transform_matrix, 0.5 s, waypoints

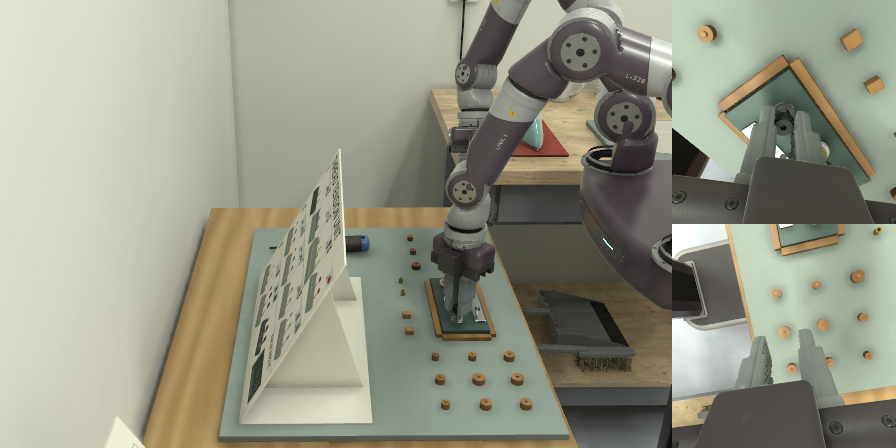R 325 -205 152, 0 36 -93, 100 -1 0, 27. L 387 64 59, 1 0 -100, 70 -72 0, 17. Base. Camera 604 1219 781, -1 -90 -44, -100 1 0
right matrix: 0.013 1.000 0.003 0.325 0.932 -0.013 0.362 -0.205 0.362 -0.002 -0.932 0.152; gripper: 0.027
left matrix: 0.719 0.695 0.005 0.387 0.695 -0.719 -0.001 0.064 0.003 0.004 -1.000 0.059; gripper: 0.017
base: 0.000 0.000 0.000

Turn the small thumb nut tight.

left matrix: 0.938 -0.347 0.004 0.387 -0.347 -0.938 0.002 0.064 0.003 -0.003 -1.000 0.058; gripper: 0.009
